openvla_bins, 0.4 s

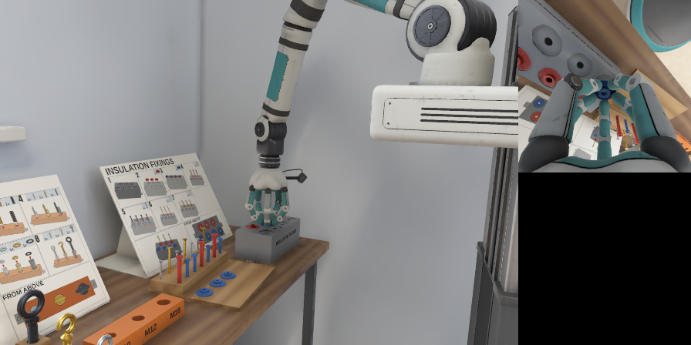R 23 132 1213, -3 99 15, -62 10 -78, 25, tips 0 -20 145, 21 -7 146, 12 16 145, -13 17 145, -21 -7 146. Base. Camera 432, 3 -99 -15

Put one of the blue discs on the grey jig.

127 141 129 128 128 128 16 128 128 128 128 128 128 128 128 128 128 128 128 128 128 128 128 128 128
